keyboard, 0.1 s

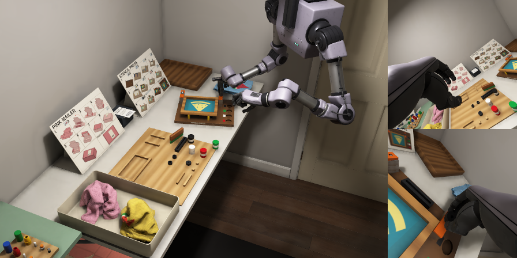R 184 1350 2257, -1 100 -1, -9 1 100, 21, tips 15 28 124, 22 64 125, 5 65 125, -12 42 56, -28 40 50. L 225 1038 1612, -47 84 25, 74 54 -40, 40, tips 15 -19 124, 23 -74 126, 5 -74 125, -11 -40 66, -27 -38 59. Base. Camera 1450, 1 59 81, 100 -1 0

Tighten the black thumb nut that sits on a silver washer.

R> s1 e13 x15 L> x1
